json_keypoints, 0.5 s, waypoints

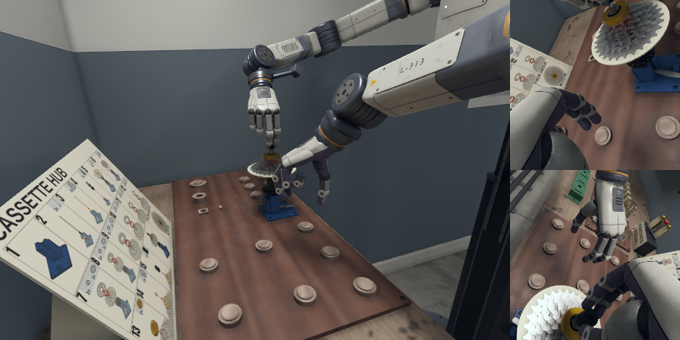R 539 14 1042, 0 1 -100, -20 98 1, 13, tips 14 31 124, 24 60 126, 6 58 126, -10 40 64, -21 39 58. L 462 177 963, 0 0 -100, -91 42 0, 61, tips 15 -8 124, 24 -85 125, 6 -85 125, -10 -40 66, -21 -39 60. Base. Camera 488 693 1210, 13 -93 -34, -99 -13 -5
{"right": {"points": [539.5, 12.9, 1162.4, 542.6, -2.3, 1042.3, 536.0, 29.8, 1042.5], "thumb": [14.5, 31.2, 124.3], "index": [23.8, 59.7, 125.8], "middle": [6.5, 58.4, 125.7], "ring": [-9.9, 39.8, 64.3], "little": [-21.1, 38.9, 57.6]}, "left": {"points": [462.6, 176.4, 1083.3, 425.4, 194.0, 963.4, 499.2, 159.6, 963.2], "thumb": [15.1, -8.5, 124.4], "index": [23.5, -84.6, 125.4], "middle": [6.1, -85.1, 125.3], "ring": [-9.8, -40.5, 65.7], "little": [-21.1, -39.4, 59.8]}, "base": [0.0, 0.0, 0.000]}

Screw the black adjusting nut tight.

{"right": {"points": [538.6, 12.9, 1163.0, 534.0, 5.4, 1042.9, 544.2, 22.6, 1043.1], "thumb": [15.9, 36.2, 123.1], "index": [22.7, 55.1, 124.7], "middle": [6.5, 53.8, 123.9], "ring": [-9.8, 40.2, 60.5], "little": [-20.9, 39.9, 54.5]}, "left": {"points": [462.3, 177.4, 1083.4, 425.1, 195.0, 963.6, 499.1, 160.6, 963.3], "thumb": [15.2, -7.9, 124.4], "index": [23.5, -84.8, 125.4], "middle": [6.0, -84.9, 125.6], "ring": [-9.9, -40.5, 65.0], "little": [-20.8, -39.5, 60.0]}, "base": [0.0, -0.1, 0.000]}
